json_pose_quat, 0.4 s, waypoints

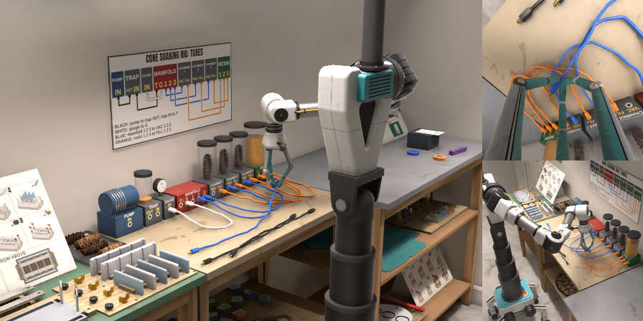R 526 -319 924, 6 -11 -99, 86 50 -1, 3, tips 0 -13 199, 2 2 200, -6 4 198. Base. Camera -891 1451 1634, 64 -72 -26, -75 -66 0
{"arm": {"position": [0.526, -0.319, 0.924], "rotation": [0.055, 0.497, 0.866, -0.035], "gripper": 0.003, "thumb": [0.000, -0.013, 0.199], "index": [0.002, 0.002, 0.200], "middle": [-0.006, 0.004, 0.198]}, "base": [0.000, 0.000, 0.000]}

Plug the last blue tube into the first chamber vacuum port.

{"arm": {"position": [0.566, -0.260, 0.920], "rotation": [0.079, 0.254, 0.964, -0.021], "gripper": 0.000, "thumb": [0.000, -0.015, 0.200], "index": [0.002, 0.001, 0.200], "middle": [-0.002, 0.001, 0.199]}, "base": [0.000, 0.000, 0.001]}
